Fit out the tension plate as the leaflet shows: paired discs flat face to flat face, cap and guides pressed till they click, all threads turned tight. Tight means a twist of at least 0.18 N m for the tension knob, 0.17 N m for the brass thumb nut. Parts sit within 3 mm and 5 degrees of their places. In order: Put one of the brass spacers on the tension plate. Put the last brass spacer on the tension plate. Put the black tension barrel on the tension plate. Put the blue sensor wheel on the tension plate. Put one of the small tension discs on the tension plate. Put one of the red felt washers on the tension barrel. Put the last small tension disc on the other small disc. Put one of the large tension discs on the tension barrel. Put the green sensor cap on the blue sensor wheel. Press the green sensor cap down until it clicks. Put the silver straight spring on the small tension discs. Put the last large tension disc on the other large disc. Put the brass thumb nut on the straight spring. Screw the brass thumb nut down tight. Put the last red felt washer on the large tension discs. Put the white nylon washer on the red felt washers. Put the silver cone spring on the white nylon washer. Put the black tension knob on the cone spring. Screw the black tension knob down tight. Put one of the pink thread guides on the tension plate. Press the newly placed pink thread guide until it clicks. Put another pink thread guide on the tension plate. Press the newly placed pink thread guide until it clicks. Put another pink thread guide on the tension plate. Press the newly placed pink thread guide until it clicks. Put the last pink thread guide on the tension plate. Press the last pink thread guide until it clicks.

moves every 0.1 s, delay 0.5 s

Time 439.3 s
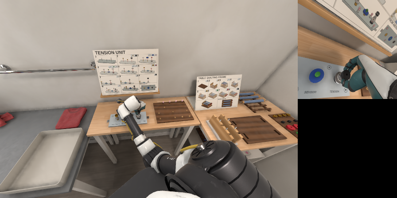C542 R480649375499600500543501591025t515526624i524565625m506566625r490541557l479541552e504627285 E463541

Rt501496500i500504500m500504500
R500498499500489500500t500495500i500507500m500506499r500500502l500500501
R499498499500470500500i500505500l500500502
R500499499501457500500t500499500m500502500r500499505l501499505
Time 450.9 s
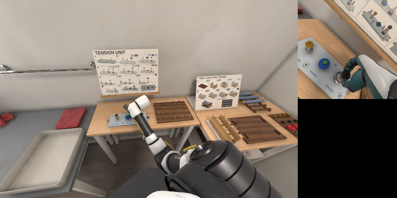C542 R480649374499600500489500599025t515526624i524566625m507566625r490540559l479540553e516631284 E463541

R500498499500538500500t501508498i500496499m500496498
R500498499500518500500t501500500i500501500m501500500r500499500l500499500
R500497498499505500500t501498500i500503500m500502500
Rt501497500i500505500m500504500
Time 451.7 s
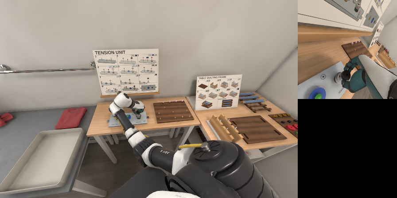C542 R480649374500600500583500557028t514524624i524567625m507567626r491540558l478540552e497620291 E463541

Rr499501506l500501504
Ri500501500l501499504
R500498499500490500500l501499504
R500498499500471500500r500500502
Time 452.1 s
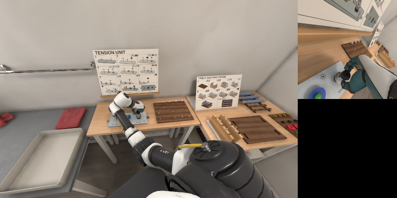C542 R480649374500600500582500557035t515521624i524571625m507571626r491539558l478540552e496620292 E463541

R500498498501456500500r500500502l500500502
R501498498501451500500
R501498498501451500500
R500498499501452500500
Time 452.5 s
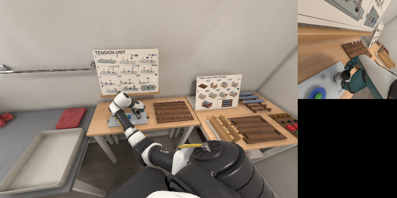C542 R479649374500600499579501561037t515521624i524572625m506573626r490540564l479539558e497621291 E463541

R499498499500451500500
R499498499500451500500
R499498499500451501500
R500499499500452501500
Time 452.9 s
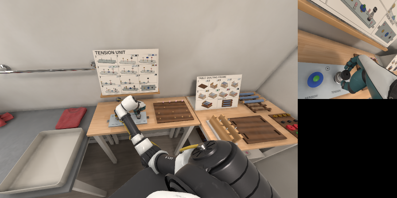C542 R480649374500600500523500597037t515521624i524572625m506573626r490540566l479539560e508629284 E463541

R500498499500452501500
R500498499499451501500
R500498499499452501500
R500498499499452500500
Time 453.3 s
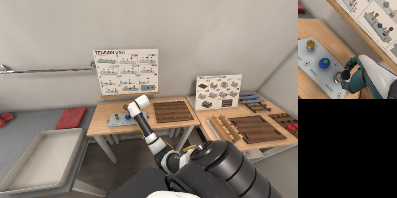C542 R479649374501600500460500592037t515521624i524572625m506573626r490540566l479539560e521631286 E463541

R500497499500461501500t500504500i500496500m500495499
R499497499500481501500m500495499
R500498499499495500500t500504500i500496500m500495500
Rt500499500i500496500m500496500
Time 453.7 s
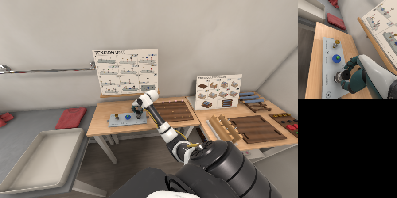C542 R479649374501600500406501534037t515521624i524572625m506573626r490540566l479539560e537624301 E463541

Ri500496500m500496500
R500499499500500500500i500496500m499500500
R500499499500510500500t501504500i499499500m500499500
R501499499500530500500t501510498i499497499m500496498r500500498l500500498
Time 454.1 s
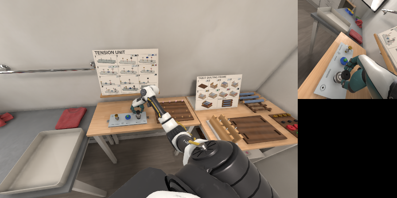C542 R479649374500600500400500499030t515524624i524568625m506568625r490540566l479539560e536619307 E463541

R501499498500544500500t501515497i499495498m500493498r500500497l501500497
R500498498500549500500i499493498
R499498498500549500500t502513497i499492498m500492497r500500497l501501497
R499498499501549499500r500500497
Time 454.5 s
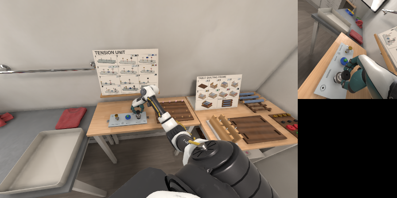C542 R479649374500600500400500505029t515523624i524566625m506567625r490540566l479539560e537620307 E463541

R499498499501549499500l500500498
R500498499500549499500r500500497l500500498
R500498499500549499500
R500498499500550499500r500501497l500501498
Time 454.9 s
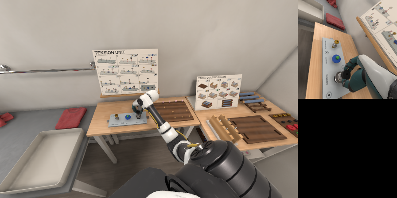C542 R479649374500600499420500559025t514527624i524566625m506567625r490540563l479539557e537626298 E463541

R499498499500549499500
R499498499500549499500t502511497i499494498m499495498r500501498l500501498
R499498499500549499500t502509498i499495499r500501498
R500498499500549499500t502511497i499494498l500501499
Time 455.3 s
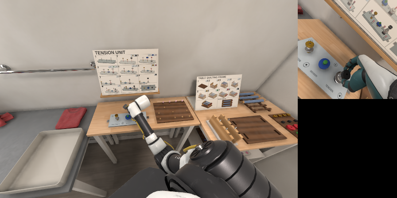C542 R480649374499600499489500599025t515526624i524566625m507566625r490540559l479540554e516631284 E463541

R500498499500538500500t501506499i499497499m500497499r500501500
R500498499500519500500t500501500i500501500m501500500r500499501l500500501
Rt500498500i500502500m501502500r500499501
R500498498500501500500t501496500i500504500m500504500
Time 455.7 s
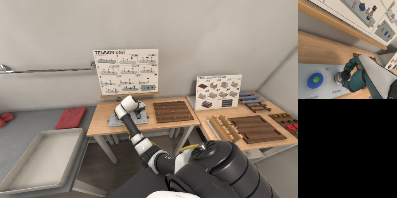C542 R480649374500600500550500586025t515526624i524565625m506566625r490541557l478541552e505627285 E463541

R499498498500489500500i500504500m500504500
R499498499500470500500
R500499499500456500500i500503500m500502500r500500503l501498503
R501498498500452500500m500502500r500499504l500499503
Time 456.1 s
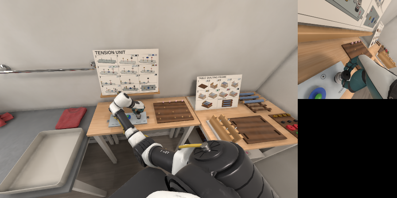C542 R480649374500600500583500556028t514524624i524567625m507567625r490541557l478541552e497620291 E463541

R500498498501451500500r500500507l500500504
R500498499501451500500r500500505l500500503
R500498499501451500500
R499498499500451500500r500500502l500500502
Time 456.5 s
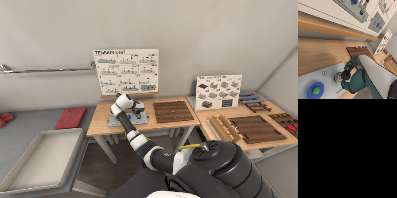C542 R480649374500600499556501583035t515521624i524571625m506571625r490541558l478541553e502625286 E463541

R499498499500451501500
R500498499500451501500
R500498499500451501500l501499501
R499498499499451501500l501499501
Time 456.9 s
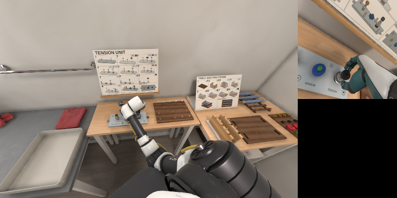C542 R480649374501600500487500599036t515521624i524572625m506572625r490540565l478540557e516631284 E463541

R500498499499451500500
R500498499499451500500
R500498499499461501500t500504500i500496500m500496500
R500497499499481501500
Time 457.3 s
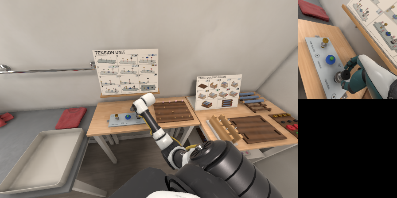C542 R479649374501600501431500572036t515521624i524572625m506572625r490540566l478540558e530629291 E463541

Rt500504500m500496500
R500498498t500504500i500496500m500496500
R500499498500500500500m500496500
R500499499t500499500i500496500m500501500
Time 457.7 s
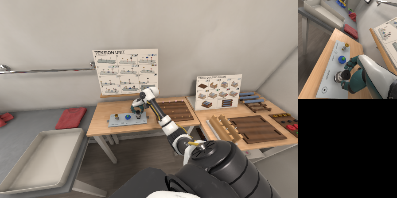C542 R479649374501600500400501509036t515521624i524572625m506572625r490540566l479539559e537621304 E463541

R500499499500510500500t501503500i499500500m500499500
R500499499500530500500t501509498i499498499m500496499r500500498l500500499
R500499498500544500500t501513497i499496499m500494498r500500497l500500497
R500498498500548500500t501513497i499494499l501500497
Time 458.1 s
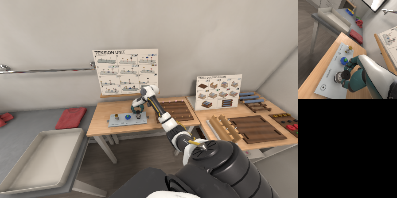C542 R479649374500600500400500499027t515525624i524567625m506567625r490540566l479539559e536619308 E463541

R499498499500549500500t502513497i499493499m499493498r500500497
R499498499501550500500t502514496i499492498m499492497r500500497l501501498
R499498499501550499500l500500498
R500499499500549499500r500500497l500500498
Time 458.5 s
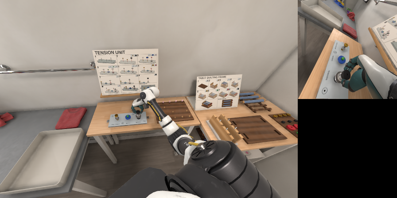C542 R479649374500600499407500536026t514527624i524567625m507567625r490540564l479539558e538624301 E463541

R500498500500550499500l500500498
R500498499500549499500r500500497l500501498
R500498499500549499500t501512497i499494498m500495498r499501498l500501498
R500498499500549499500t501511498i499495499m500496499r499501498
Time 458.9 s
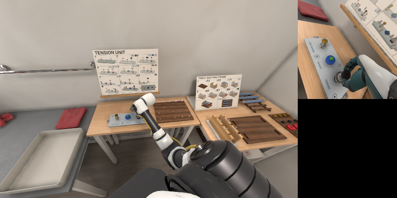C542 R479649374499600500454500589024t515527624i524566625m506566625r491540561l479540555e526631288 E463541

R500498499500548499500l500501499
R500498499500549499500t501510498i499496499r500501499l500501499
R500498499500538499500t500505499i499498499m500498499
R500498499500520499500t500500499i500500499m500500499r500500501l500499501
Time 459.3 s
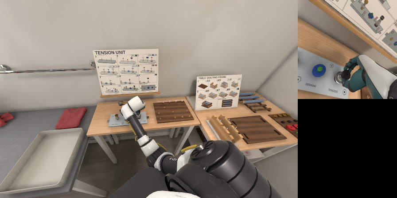C542 R480649374499600499526501597025t515527624i524566625m506566625r490540558l479540552e508629284 E463541

Rt500498500i500502500m500502500r500499501l500499501
Rt501496500i500504500m500504500
Ri500504500m500504500
hold
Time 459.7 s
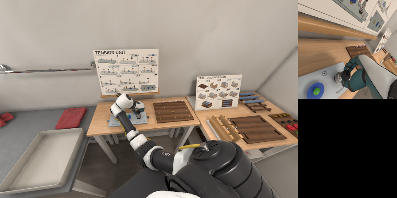C542 R480649374500600500580500560025t515526624i524566625m506566625r490541557l478542551e497621291 E463541

Ri500502500m500502500r500500502l501499502
Rl501498503
Ri500501501r500501505l501499505
R500498499500489501500r500500504
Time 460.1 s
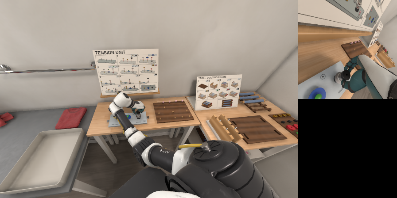C542 R480649374500600500583500556033t515522624i524570625m506570625r490540558l478541552e496620292 E463541

R500498499500470501500r500500502
R500499498501456500500r500500502l500500502
R500498498501452500500r500500502
R501498499501452500500l500500502
R500498499501451500500r500500502
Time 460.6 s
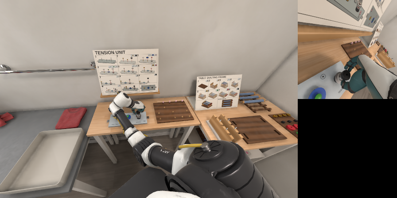C542 R479649374500600500582500558036t515522624i524572625m506572625r490541562l479539556e497621291 E463541

R500498499500451500500
R500498499500451500500
R499498499500451501500
R499498498500451501500
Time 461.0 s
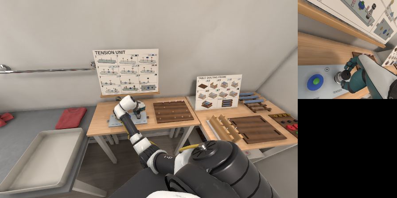C542 R479649374500600499540501592036t515522624i524572626m506572625r490541564l479539559e505627285 E463541

R500498499500451501500
R500498499500450501500
R500498499499451501500
R500498499499451500500
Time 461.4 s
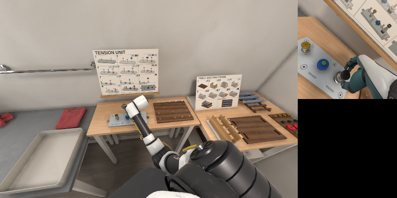C542 R479649374501600500461501592036t515522624i524572626m506572625r490540566l479539560e525630288 E463541

R500497499499461501500t500505500i499494500m500496501
R499497499499481501500
R500498499i500494500m500495500
Rt500499500i500494500m500494500
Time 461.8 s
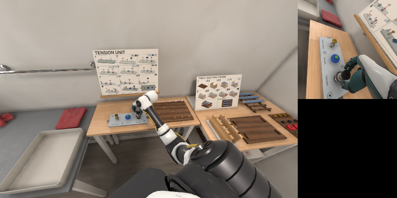C542 R479649374501600501409500542036t515522624i524572626m506572625r490540566l479539560e537624301 E463541

R500498499500500500500i500499500m500494500
Rt500503499i500497499m500499499
R501499499500510500500t501511498i499495498m500498498r500500498l500500498
R501499499500530500500t501517496i499492497m500495497r500500497
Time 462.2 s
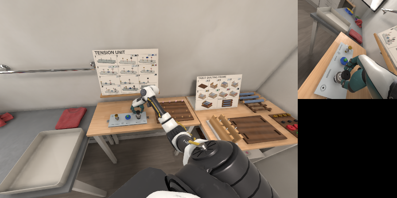C542 R479649374500600500400500499029t515524624i523567626m506569626r490540566l479539560e536619307 E463541

R501499498500544500500t502518495i499491497m500493497l501500497
R500498498500549500500t502516496i498490497m500492497r500500497
R499498499500549500500r500500497l501501497
R499498499500548499500i498489497r500500497
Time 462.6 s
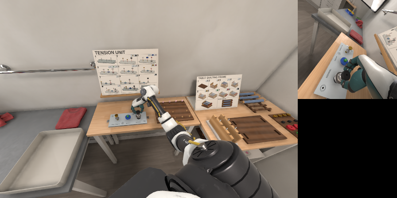C542 R479649374500600500400500499028t515523624i524566626m506565626r490540566l479539560e536619308 E463541

R500498499501548499500r500500497l500500498
R500498499501549499500r500500497l500500498
R500498498500550499500
R500498499500549499500i498490498r500501498l500501498
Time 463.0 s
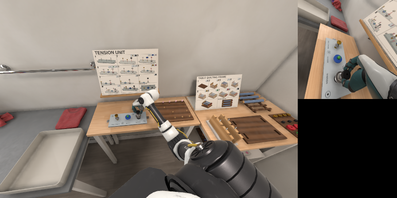C542 R479649374500600499420500560025t515527624i524566625m506566625r490540562l479539557e534628294 E463541

R500499499500549499500
R501498499500549499500t508515496i498492498
R501498499500550499500t510516496r499501499l500501499
R500499498500550499500
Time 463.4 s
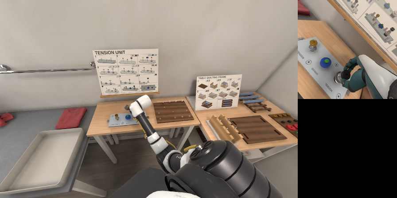C542 R479649374499600500480500598025t513526624i524565625m507566625r490540559l479540553e516631284 E463541

R501498498500539499500t506508499i499496499m500496499
R501498498500519500500t500499500i500501500m500499500r501499501l500499501
Rt501498500i500503500m500502500
Rt501496500i500504500m500504500
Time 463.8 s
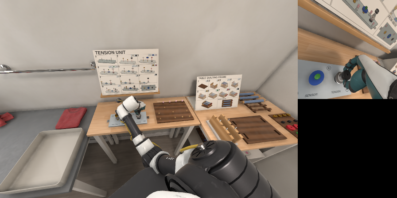C542 R480649374499600500550500587023t509527623i525564626m507566625r490541557l479541552e502625286 E463541

R499498499500489500500t503495500i500508500m500506500r500500502l500500502
R499499499500468500500t504495501i499507500r499499504l500500503
R499499498500453500500t504498501i499504500l500499503
R500498498500447500500r500498503l500500503
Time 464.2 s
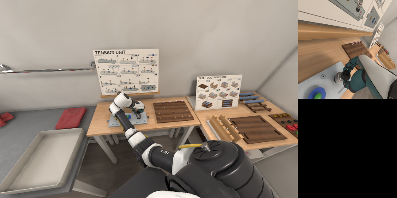C542 R480649374500600500582500557026t508525624i525565626m507566625r490541557l478541552e497620291 E463541

R501497499501447500500t502501500r500500502
R500497500501447500500i499499500r500500502l501500502
R499498499501447501500t501501500r500500502
R499498499500447501500r500500502l500500501
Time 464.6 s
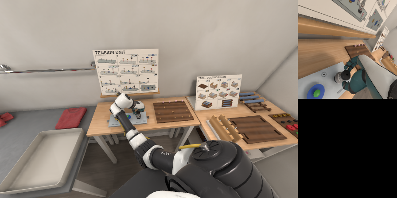C542 R480650374500600500561500579038t512520624i525573626m507572625r490540560l478540555e502626285 E463541

R500497499500458501500t501505500i500494500m500495500r500501502l500499502
R500497499500478501500t501505500r500501502
R499498498t500505500i500494500m500495500
R498498498t500505500i500499500m500495500
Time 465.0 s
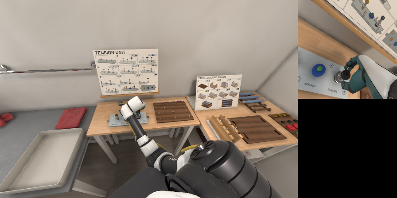C542 R479649375501600500487500599037t514521624i524573626m507573625r490539563l478540557e518631285 E463541

R499498499500500500500t500501500i500498500m500499500
R499498499t501507499i500495499m500497499r500500499l501500499
R499499499500507500500t502513497i499492498m499495498r500500497l501500497
R499499499500521500500t502515496m499494498
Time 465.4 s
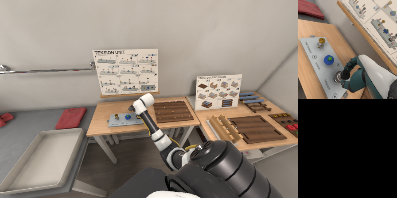C542 R479649374500600500443500582030t515524624i524568626m507569625r490540565l478539559e528630290 E463541

R499498499500532500500t502515496i499493498m500494498r500500497l501500497
R499498499501535500500t504516495i499492497m500493497r500500497l501500497
R500498499501536500500t507515496r500500497
R501498500500536499500t511515496i498494498r500500497l500500498
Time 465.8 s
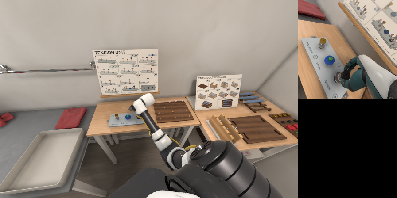C542 R479649374500600500443500582027t514525625i524567626m507567626r490540566l479539559e528630290 E463541

R501498499500536499500t514515497r500500497l500500498
R499498499500535500500
R498498499500528500500t516515497i497491498r499501498l500501498
R496497499500514500500t516514496m500498499
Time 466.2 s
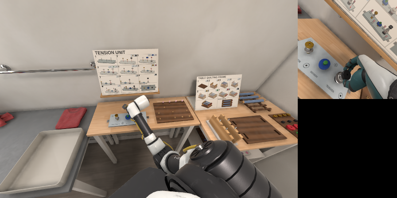C542 R479649374499600500485500599023t508528623i525564625m507567625r490540561l479539555e515631284 E463541

R495498500500505500500
Ri498489497r500501499l500501499
hold
R496498500
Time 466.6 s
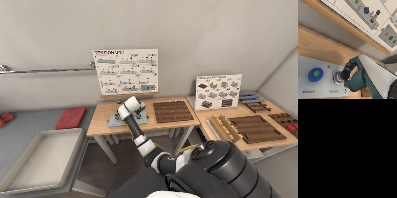C542 R480649374500600500531500595021t507529623i524566625m506563624r491540558l479539553e507628284 E463541

Rm500498500r500502499l500501500
hold
hold
R496498500500507501500
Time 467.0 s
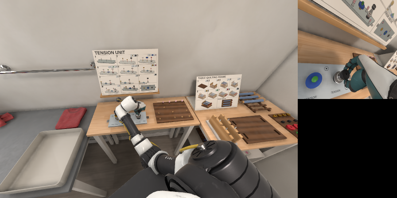C542 R480649374501600500543500590021t509528623i524566626m506563623r490541557l478541551e504627284 E463541

R496498500500513501500
R496498500500510500500
R497498500500504500500
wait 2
Rt507507498i498494498m500498499
